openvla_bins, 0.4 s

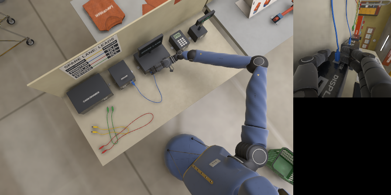R 49 -215 1336, -84 48 25, -25 7 -97, 31, tips 0 -47 182, 15 7 175, -15 6 173. Base. Camera 1339, 1 -17 -99

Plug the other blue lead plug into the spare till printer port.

135 126 123 169 187 118 65 128 127 129 128 128 128 128 128 128 128 128 128
